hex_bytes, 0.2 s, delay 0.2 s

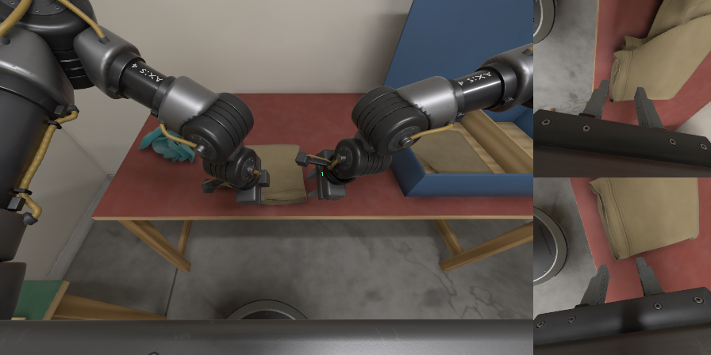R 126 464 335, -23 91 35, -1 -36 93, 42. L -19 464 322, 22 91 35, -1 -36 93, 40. Base. Head 0 52. Camera 577, 0 79 62, 100 0 0

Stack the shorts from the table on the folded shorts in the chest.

7A593776B8EC7C683794986193975E8ED8307CA9DA800800800800800
